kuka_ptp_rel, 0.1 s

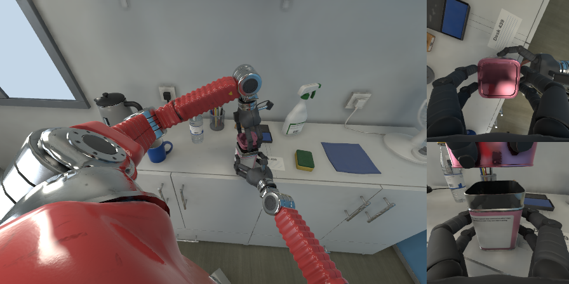R joints 36 -11 -69 58 60 -3 59, 496 338 53, 43 88 -17, 90 -44 -1, 67, tips 18 -43 146, 18 40 146, -18 40 146, -18 -43 146. L joints 40 52 -29 106 -116 102 -84, 501 352 156, 16 -8 -98, -44 -90 0, 73, tips 19 46 146, 18 -43 147, -18 -44 146, -18 47 147. Torso joints 528. Camera 73 63 597, 48 55 -68, 76 -65 0

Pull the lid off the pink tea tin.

R: GRIP(52.2)
L: PTP_REL {A1 -0.03, A2 0.35, A3 0.22, A4 -0.48, A5 0.12, A6 -0.18, A7 -0.17}
L: GRIP(58.7)
